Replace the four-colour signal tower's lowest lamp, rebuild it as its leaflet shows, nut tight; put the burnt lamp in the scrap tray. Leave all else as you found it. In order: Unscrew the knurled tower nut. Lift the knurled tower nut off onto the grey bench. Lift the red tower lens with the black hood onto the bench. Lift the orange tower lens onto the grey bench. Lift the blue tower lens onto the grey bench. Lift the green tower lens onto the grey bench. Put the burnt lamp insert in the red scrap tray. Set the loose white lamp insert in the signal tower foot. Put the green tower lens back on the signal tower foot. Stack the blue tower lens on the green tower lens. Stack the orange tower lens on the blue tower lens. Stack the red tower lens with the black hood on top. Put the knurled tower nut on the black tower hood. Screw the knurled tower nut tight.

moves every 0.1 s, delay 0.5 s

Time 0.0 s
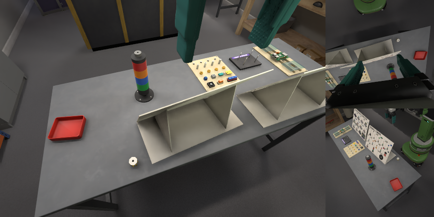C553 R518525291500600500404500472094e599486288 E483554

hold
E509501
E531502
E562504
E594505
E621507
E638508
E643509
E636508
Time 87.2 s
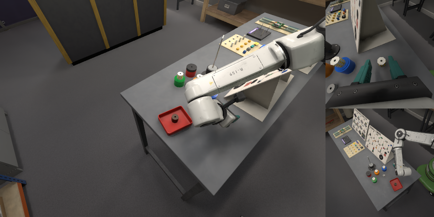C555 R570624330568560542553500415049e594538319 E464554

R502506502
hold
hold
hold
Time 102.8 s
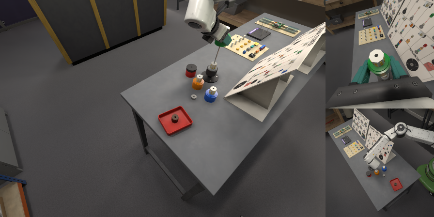C555 R569582403566560546557500418055e586512324 E464554

hold
hold
R500506500
R500515500
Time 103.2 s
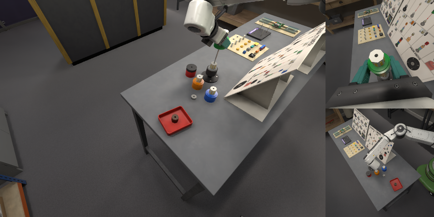C555 R570585403565560546557501418055e585514324 E464554

R500528500
R500539499
R500545499
R500544500
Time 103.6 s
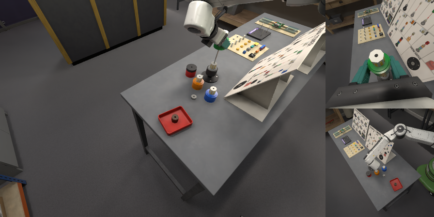C555 R569586403565560546557501418055e585514325 E464554

R500535500
R500525499
R500515499
R500509500
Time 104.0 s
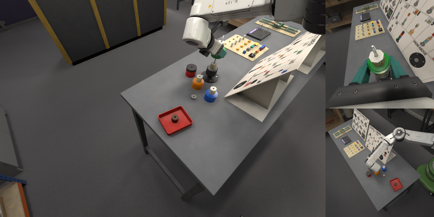C555 R570602403566560546557500418055e583524326 E464554

R500505500
R500504500
R500503500
hold
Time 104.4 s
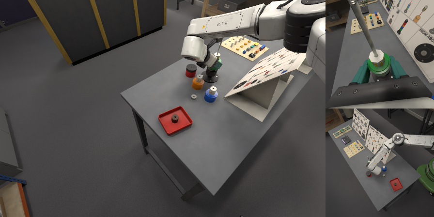C555 R570613403566560546557500418055e580531326 E464554

hold
R500500500
hold
hold
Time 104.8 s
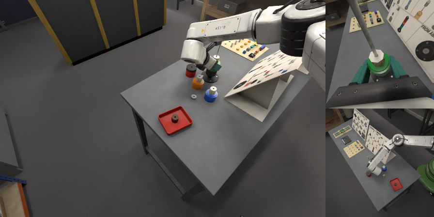C555 R570615403566560546557500418055e580534326 E464554

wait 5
R500500500500500500517
R500500500500499500500
hold
R500500499500500500500
hold
hold
R500500500
hold
hold
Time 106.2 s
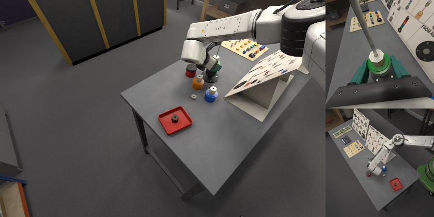C555 R570615403565560546558500418064e580534326 E464554

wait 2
R495497496
R489493492
R479487485
R473484477
R475485469500501500500
R484491462500502500500
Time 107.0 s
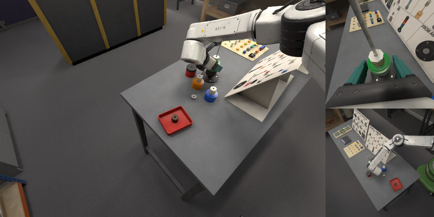C555 R569615402565560546557500418072e580533326 E464554

R494499455500503500500
R501506449499504500500
R504509448499504499500
R504510452500503499500
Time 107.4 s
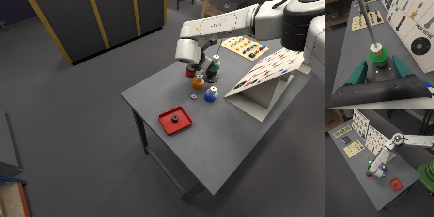C555 R561611396565560546558500418072e578530327 E464554

R502509464500502500500
R501506477
R501502489
hold
